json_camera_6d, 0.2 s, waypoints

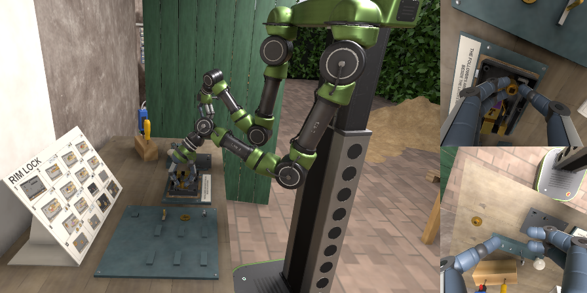R -81 -141 1519, -6 93 37, 49 35 -80, 37, tips 0 -28 130, 12 27 131, -12 27 130. L -150 138 1139, -14 93 35, -94 -2 -33, 14, tips 0 16 145, 12 -14 146, -12 -15 146. Base. Camera 616, 6 -93 -37
{"right": {"position": [-0.081, -0.141, 1.519], "rotation": [0.868, -0.134, 0.478, 0.493, 0.346, -0.799], "gripper": 0.037, "thumb": [0.000, -0.028, 0.130], "index": [0.012, 0.027, 0.131], "middle": [-0.012, 0.027, 0.130]}, "left": {"position": [-0.150, 0.138, 1.139], "rotation": [0.302, 0.378, -0.875, -0.943, -0.016, -0.332], "gripper": 0.014, "thumb": [0.000, 0.016, 0.145], "index": [0.012, -0.014, 0.146], "middle": [-0.012, -0.015, 0.146]}, "base": [0.000, 0.000, 0.000]}

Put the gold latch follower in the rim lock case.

{"right": {"position": [-0.080, -0.141, 1.518], "rotation": [0.860, -0.138, 0.490, 0.506, 0.344, -0.791], "gripper": 0.037, "thumb": [0.000, -0.028, 0.130], "index": [0.012, 0.027, 0.130], "middle": [-0.012, 0.026, 0.130]}, "left": {"position": [-0.150, 0.149, 1.142], "rotation": [0.310, 0.375, -0.874, -0.938, -0.030, -0.345], "gripper": 0.001, "thumb": [0.000, 0.005, 0.141], "index": [0.012, -0.007, 0.144], "middle": [-0.012, -0.007, 0.143]}, "base": [0.000, 0.000, 0.000]}
